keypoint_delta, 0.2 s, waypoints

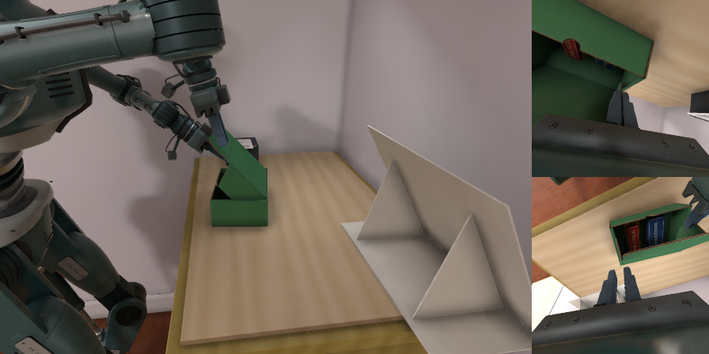R -99 219 742, 27 96 4, -1 -4 100, 13. L -112 332 932, 78 62 3, -13 12 98, 1. Base. Camera 1237, 0 39 92, 100 0 0

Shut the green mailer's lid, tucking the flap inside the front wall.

R510499574468506504468505504 L501500501499503496498503505 B500500500
